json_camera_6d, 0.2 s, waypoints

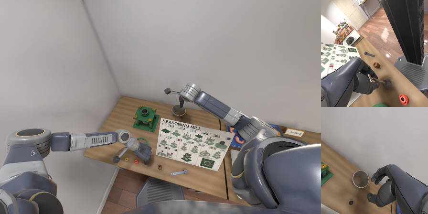R 135 -24 689, 0 62 79, 20 -77 60, 32, tips 15 23 124, 24 70 125, 6 70 126, -10 40 66, -21 39 60. L -96 320 666, 0 61 79, -91 -33 25, 0, tips 15 -38 124, 16 -56 125, 6 -44 69, -10 -40 61, -21 -40 55. Base. Camera 819, 0 -62 -79
{"right": {"position": [0.135, -0.024, 0.689], "rotation": [-0.979, -0.163, 0.123, 0.205, -0.770, 0.605], "gripper": 0.032, "thumb": [0.015, 0.023, 0.124], "index": [0.024, 0.070, 0.125], "middle": [0.006, 0.070, 0.126], "ring": [-0.010, 0.040, 0.066], "little": [-0.021, 0.039, 0.060]}, "left": {"position": [-0.096, 0.320, 0.666], "rotation": [-0.413, 0.718, -0.560, -0.911, -0.327, 0.253], "gripper": 0.000, "thumb": [0.015, -0.038, 0.124], "index": [0.016, -0.056, 0.125], "middle": [0.006, -0.044, 0.069], "ring": [-0.010, -0.040, 0.061], "little": [-0.021, -0.040, 0.055]}, "base": [0.000, 0.000, 0.000]}

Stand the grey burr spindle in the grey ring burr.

{"right": {"position": [0.135, -0.024, 0.689], "rotation": [-0.979, -0.163, 0.124, 0.205, -0.769, 0.605], "gripper": 0.031, "thumb": [0.015, 0.023, 0.124], "index": [0.024, 0.071, 0.125], "middle": [0.006, 0.070, 0.126], "ring": [-0.010, 0.040, 0.066], "little": [-0.021, 0.039, 0.059]}, "left": {"position": [-0.102, 0.284, 0.665], "rotation": [-0.283, 0.756, -0.591, -0.959, -0.224, 0.172], "gripper": 0.000, "thumb": [0.016, -0.048, 0.122], "index": [0.017, -0.048, 0.122], "middle": [0.006, -0.044, 0.066], "ring": [-0.010, -0.040, 0.058], "little": [-0.021, -0.040, 0.053]}, "base": [0.000, 0.000, 0.000]}
